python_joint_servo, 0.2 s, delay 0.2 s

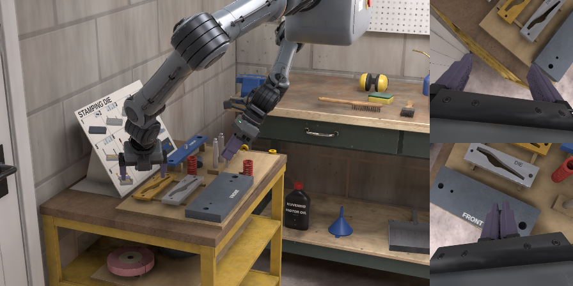R joints 39 33 -109 113 14 -59 -118, 295 1 972, 46 33 -82, 59 -81 1, 7. L joints 53 76 -96 103 -22 5 -130, 408 328 1020, 30 -49 -82, -85 -52 0, 94. Torso joints 671. Base. Camera -415 1792 1710, 36 -87 -34, -92 -38 -1
right.servo_j([0.673, 0.574, -1.909, 1.966, 0.236, -1.031, -2.061])
right.gripper.move(0.007)
left.servo_j([0.921, 1.318, -1.682, 1.800, -0.383, 0.085, -2.267])
left.gripper.move(0.094)
torso.move(0.671)
base.move(0.000, 0.000, 0.000)

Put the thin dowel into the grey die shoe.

right.servo_j([0.630, 0.337, -1.806, 1.804, 0.034, -1.054, -2.026])
right.gripper.move(0.000)
left.servo_j([0.920, 1.319, -1.682, 1.800, -0.383, 0.086, -2.267])
